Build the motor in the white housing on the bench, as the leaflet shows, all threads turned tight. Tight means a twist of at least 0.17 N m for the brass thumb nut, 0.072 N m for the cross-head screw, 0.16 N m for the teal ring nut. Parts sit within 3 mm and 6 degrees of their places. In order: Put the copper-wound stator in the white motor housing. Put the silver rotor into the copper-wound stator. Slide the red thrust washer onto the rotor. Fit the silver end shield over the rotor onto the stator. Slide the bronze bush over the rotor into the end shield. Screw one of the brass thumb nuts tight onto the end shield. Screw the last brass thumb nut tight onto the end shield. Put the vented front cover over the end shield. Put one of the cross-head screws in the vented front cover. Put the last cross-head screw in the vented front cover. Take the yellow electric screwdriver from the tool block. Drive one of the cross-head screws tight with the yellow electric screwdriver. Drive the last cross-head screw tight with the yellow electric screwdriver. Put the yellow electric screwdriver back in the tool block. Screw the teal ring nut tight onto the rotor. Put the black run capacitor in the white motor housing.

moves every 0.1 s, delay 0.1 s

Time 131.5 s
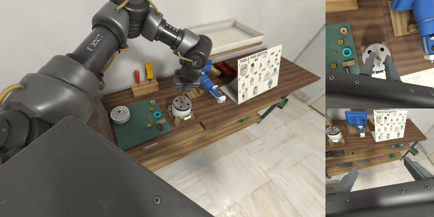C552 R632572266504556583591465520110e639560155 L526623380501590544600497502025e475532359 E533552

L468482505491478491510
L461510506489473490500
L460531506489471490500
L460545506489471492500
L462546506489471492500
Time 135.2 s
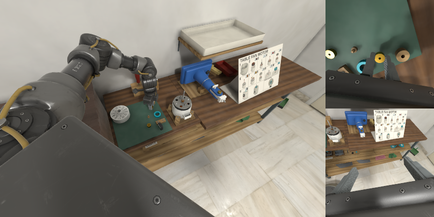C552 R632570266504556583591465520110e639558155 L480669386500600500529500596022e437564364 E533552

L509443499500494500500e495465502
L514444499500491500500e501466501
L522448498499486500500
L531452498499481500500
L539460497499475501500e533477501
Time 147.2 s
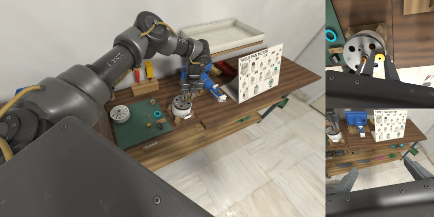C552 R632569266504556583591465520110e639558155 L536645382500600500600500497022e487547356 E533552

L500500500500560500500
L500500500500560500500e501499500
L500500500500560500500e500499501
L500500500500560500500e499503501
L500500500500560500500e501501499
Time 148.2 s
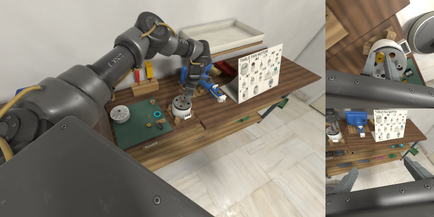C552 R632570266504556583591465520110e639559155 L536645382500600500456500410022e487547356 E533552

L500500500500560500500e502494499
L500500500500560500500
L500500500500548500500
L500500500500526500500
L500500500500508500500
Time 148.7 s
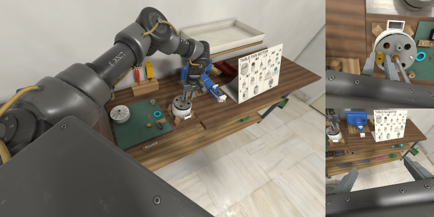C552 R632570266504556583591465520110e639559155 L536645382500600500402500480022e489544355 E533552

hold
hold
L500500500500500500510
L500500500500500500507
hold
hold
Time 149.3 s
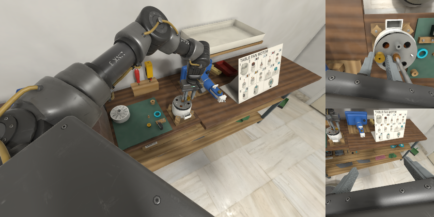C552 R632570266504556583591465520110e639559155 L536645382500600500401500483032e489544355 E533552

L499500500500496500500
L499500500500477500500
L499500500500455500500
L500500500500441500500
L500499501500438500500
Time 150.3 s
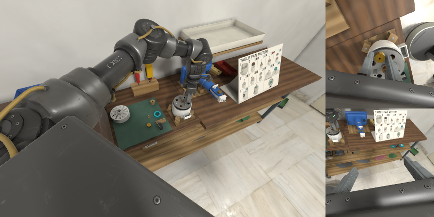C552 R632570266504556583591465520110e639559155 L536645382500600500493500400029e486552357 E533552

L500500500500437500500e498505500
L500500500500437500500e499500500
L500500500500437500500e501498501
L500499500500438500500e501497501
L499500500500438500500e499499501
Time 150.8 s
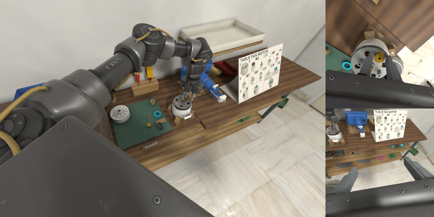C552 R632570266504556583591465520110e639559155 L536645382500600500583499444029e485554357 E533552

L499500500500438500500e499501501
Re499497498 L500500500500438500500e500500501
L500500500500438501500
L500500499500438501500e501502498
L500499500500437500500e500498500
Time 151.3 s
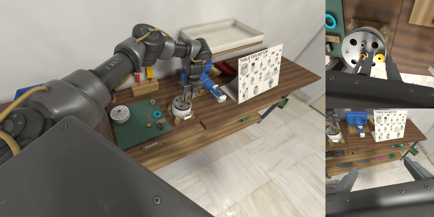C552 R632570266504556583591465520110e639558155 L536645382500600500590500543029e485555357 E533552

L500500500500438500500e500496499
L500500500500438500500e500501499
L499500499500437500500e500501501
L499500500500437500500e500500501
L500500500500438500500e500499499
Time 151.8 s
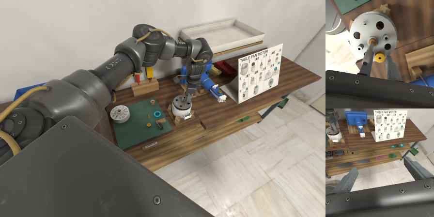C552 R632570266504556583591465520110e639558155 L536645382500600500508500600029e485555357 E533552

L500500500500437500500e501501500
L500500500500441500500e501499500
L500500500500461500500
L500500500500483500500
hold
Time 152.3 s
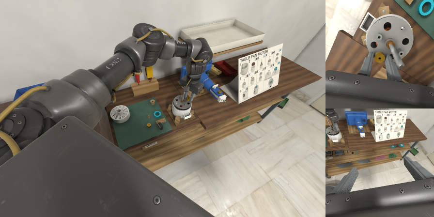C552 R632570266504556583591465520110e639558155 L536645382500600500424500565029e485554357 E533552

L500500500500500500471
hold
hold
hold
L500499500500504500500
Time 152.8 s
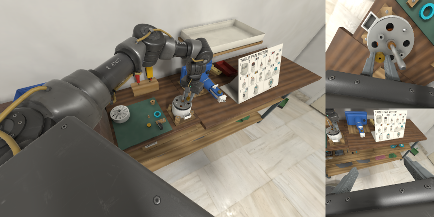C552 R632570266504556583591465520110e639558155 L536645382500600500422500562023e485554357 E533552

L500499500500522500500
L500499500500542500500e502488499
L500499500500554500500
L500499500500558500500
L500499500500558500500
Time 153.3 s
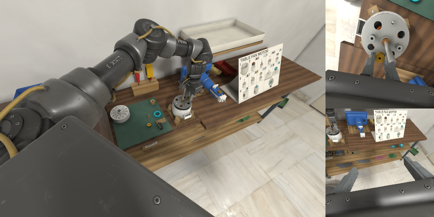C552 R632569266504556583591465520110e639558155 L536645382500600500457500590023e486551357 E533552

L500499500500558500500
L499499500500558500500
L499499500500558500500e500495500
L500499500500557500500e499501501
L500499500500558500500e499503501
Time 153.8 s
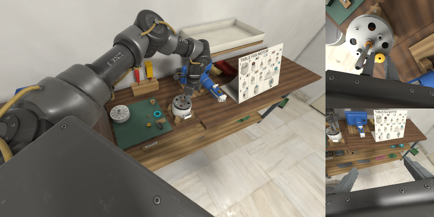C552 R632569266504556583591465520110e639558155 L536645382500600500551500586023e487546356 E533552

L500499500500558500500
L500499500500558500500e501499499
L500499500500558500500e499501501
L500499500500558500500e498503502
L500499500500558500500
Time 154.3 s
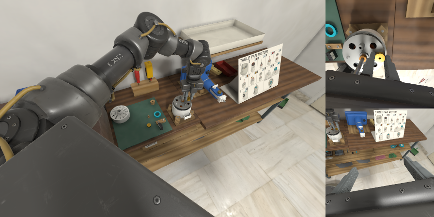C552 R632570266504556583591465520110e639559155 L536646382500600500600500507023e487547356 E533552

L500499500500557500500e501498500
L500499500500558500500e500501500
L500499500500558500500e499502501
L500499500500558500500e500499501
L500499500500558500500e500499501
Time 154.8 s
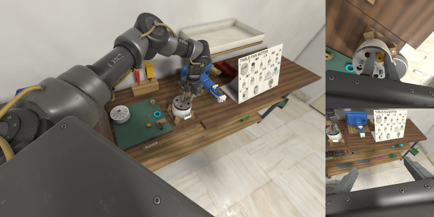C552 R632570266504556583591465520110e639559155 L536646382500600500562500422023e487548356 E533552

L500499500500558500500e500501500
L500499500500558500500e499502501
L500499500500558500500
L500499500500559500500e500497501
L500499500500559500500
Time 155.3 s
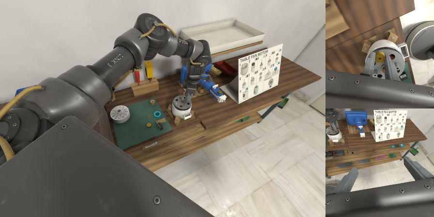C552 R632570266504556583591465520110e639558155 L536645382500600500471500404023e487547356 E533552

L500499500500558500500
L500499500500558500500
L500499500500554500500
L500499500500537500500
hold
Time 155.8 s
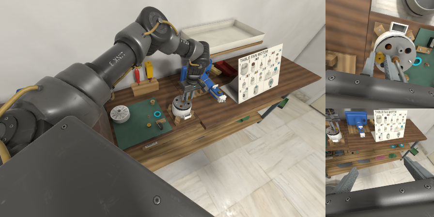C552 R632570266504556583591465520110e639559155 L536646382500600500405500470023e489543355 E533552

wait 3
L500499500500500500500
hold
hold
L500498500500500500510
L499498500500500500506
hold
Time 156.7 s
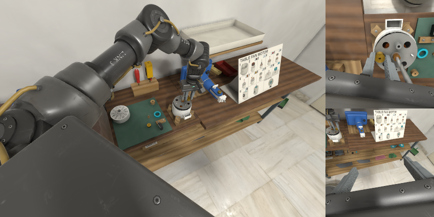C552 R632570266504556583591465520110e639559155 L536645382500600500401500483028e489542355 E533552

hold
L500501500500487500500
L500501500500465500500
L500500500500447500500
L500499500500439500500
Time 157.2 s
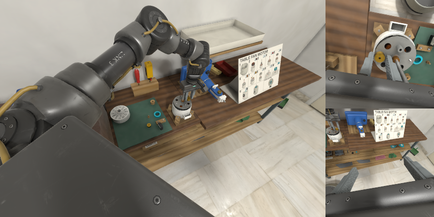C552 R632570266504556583591465520110e639559155 L536645382500600500410500456029e489543355 E533552

L499500500500438500500
L500500500500438500500
L500500500500438500500
L500500500500438500500
L500500500500438500500
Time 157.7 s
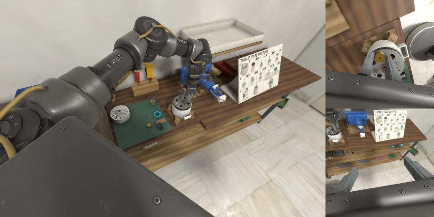C552 R632570266504556583591465520110e639559155 L536645382500600500492500400029e486550357 E533552

L500500500500438500500
L500500500500438500500e498507500
L499500499500438500500e499500501
L500499500500438500500e501497501
L500499500500437500500
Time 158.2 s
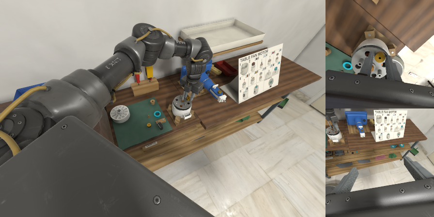C552 R632570266504556583591465520110e639559155 L536645382500600500582500443029e485554357 E533552

L500501500500437500500e500502500
L500500500500437500500e500498500
L500499500500438500500e500497500
L500500499500438500500e500498500
L499500500500438500500e500500501
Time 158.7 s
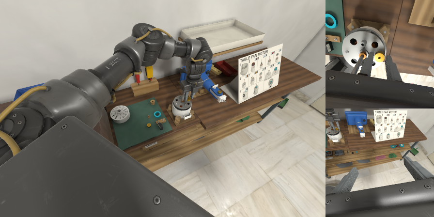C552 R632570266504556583591465520110e639559155 L536645382500600500590500543029e485554357 E533552

L499500500500438500500e500500501
L500500500500437500500e502502501
L499500500500438500500e501501500
L500500500500438500500e502498500
L500500500500438500500e502498500
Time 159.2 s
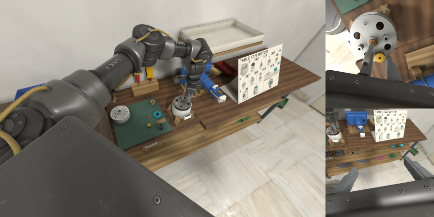C552 R632571266504556583591465520110e639560155 L536646382500600500509500600029e485556357 E533552

L500501499499437500500e501502500
L500498500500437500500e500501500
L499500500500450500500
L500500500500473500500
hold
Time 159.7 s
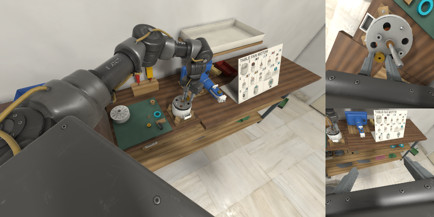C552 R632570266504556583591465520110e639559155 L536645382500600500424500565029e485555357 E533552

L500500500500499500500
L500500500500500500471
hold
hold
hold
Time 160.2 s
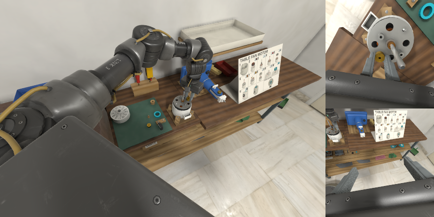C552 R632570266504556583591465520110e639559155 L536645382500600500422500563023e485555357 E533552

L500500500500512500500e500495499
L500500500500533500500
L500500500500550500500
L500500500500557500500
L499500500500558500500e503485499
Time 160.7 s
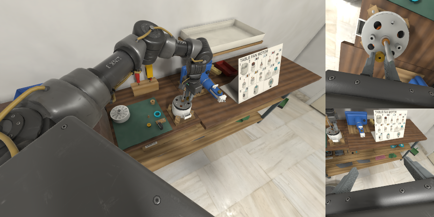C552 R632570266504556583591465520110e639558155 L536645383500600500458500591023e485552357 E533552

L499500500500558500500
L499500500500559500500
L499500500500558500500e501496499
L499500500500558500500
L500500500500558500500e500501501
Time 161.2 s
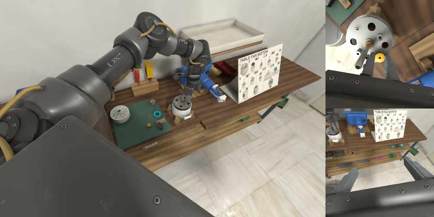C552 R632570266504556583591465520110e639559155 L536645382500600500552500586023e487547356 E533552

L500500500500558500500
L500500500500559500500e500500501
L500500500500558500500e500500501
L500500500500559500500e499504501
L500500500500558500500
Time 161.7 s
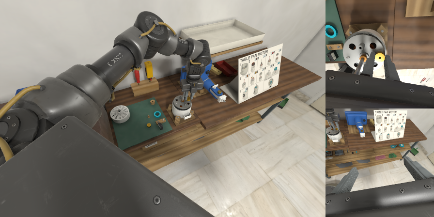C552 R632570266504556583591465520110e639559155 L536645382500600500600500505023e487547356 E533552

L500500500500558500500e501499500
L500500500500559500500e500500501
L500500500500559500500e499503501
L500500500500559500500e499502502
L500500500500558500500
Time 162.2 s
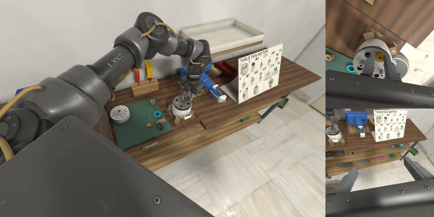C552 R632570266504556583591465520110e639559155 L536645382500600500560500420023e487547356 E533552

L500500500500558500500e500499501
L500500500500558500500e499500502
L500500500500559500500e499501501
L500500500500559500500e501499499
L500500500500558500500e500500500
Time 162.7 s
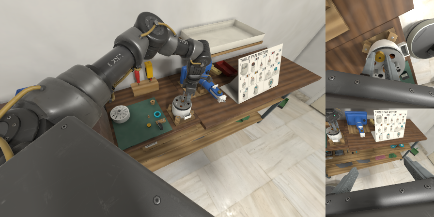C552 R632570266504556583591465520110e639559155 L536645382500600500468500405023e487547356 E533552

L500500500500558500500
L500500500500558500500
L500500500500559500500
L500500500500547500500
L499500500500526500500
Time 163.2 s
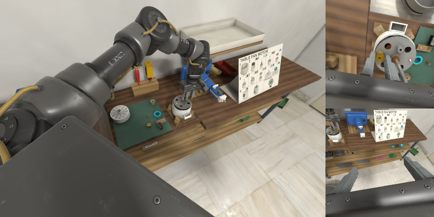C552 R632569266504556583591465520110e639559155 L536645382500600500404500473023e488544355 E533552

hold
hold
hold
L500500500500500500510
L500500500500500500506
hold
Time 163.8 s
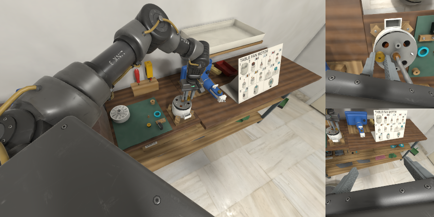C552 R632570266504556583591465520110e639559155 L536645382500600500401500487027e489542355 E533552

hold
L500500500500488500500
L500499500500467500500
L499499500500450500500
L499499500500443500500
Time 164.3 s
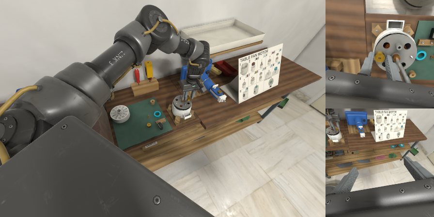C552 R632570266504556583591465520110e639559155 L536645382500600500405500470029e488543355 E533552

L499500500500442500500
L500500500500442500500
L500500500500442500500
L500500500500442500500
L500500500500442500500
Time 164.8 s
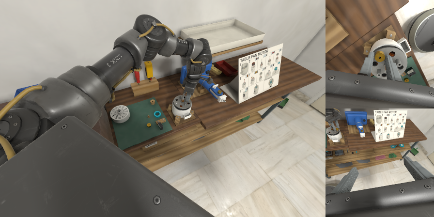C552 R632570266504556583591465520110e639559155 L536645382500600500470500405029e486549357 E533552

L500500500500442500500
L500500500500442500500e498508500
L500500500500442500500e500502500
L500500500500442500500
L500500500500442500500e500498500
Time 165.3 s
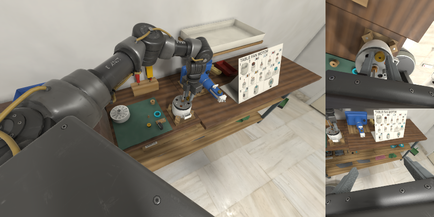C552 R632570266504556583591465520110e639559155 L536645382500600500563500422029e485554357 E533552

L500501500500442500500e499498499
L500499500500442500500
L500499500500441500500e499500500
L499500500500442500500e500497501
L500500500500443500500
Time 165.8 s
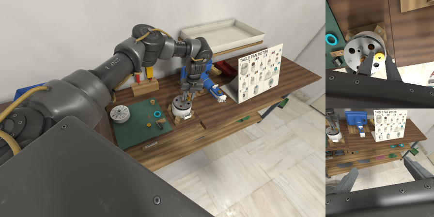C552 R632570266504556583591465520110e639559155 L536645382500600500600500509029e485555357 E533552

L500500499500442500500e500501501
L499500500500441501500e502499499
L500499500500442500500
L500500500500453500500e501500500
Re499497498 L499501500500474500500
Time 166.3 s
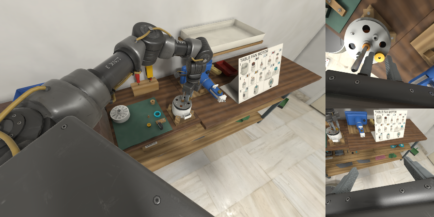C552 R632569266504556583591465520110e639558155 L536644382500600500549500587029e485554357 E533552

hold
hold
L500499500500500500471
hold
hold
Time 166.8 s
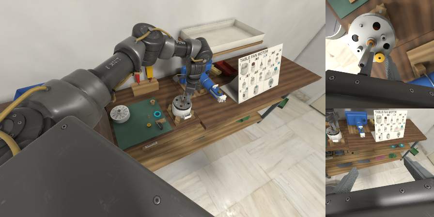C552 R632570266504556583591465520110e639558155 L536645382500600500528500596029e485554357 E533552

hold
hold
hold
hold
hold
L500500500500512500500
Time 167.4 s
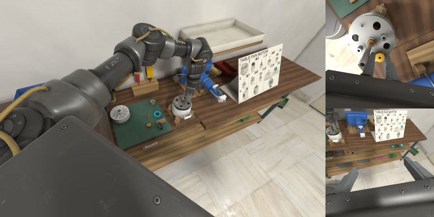C552 R632570266504556583591465520110e639558155 L536645382500600500528500596021e485554357 E533552

L500500500500532500500
L500500500500549500500
L500500500500556500500
L500500500500557500500
L500500500500557500500e505485497
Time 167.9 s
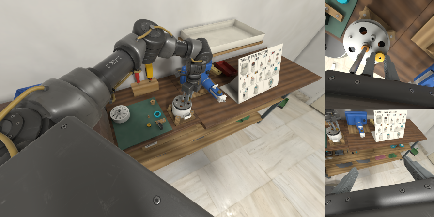C552 R632570266504556583591465520110e639558155 L536645382500600500574500567021e485551357 E533552

L500500500500557500500
L500500500500557500500e503493498
L500500500500557500500e501499499
L500500500500557500500e499503501
L499500500500557500500
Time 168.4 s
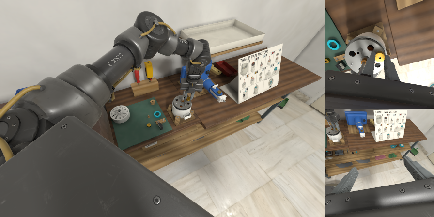C552 R632570266504556583591465520110e639558155 L536645382500600500598500478021e487547356 E533552

L499500500500557500500e500499500
L499500500500557500500e498501502
L500500500500557500500e499503501
L500500500500557500500e500501501
L500500500500558500500e501499500
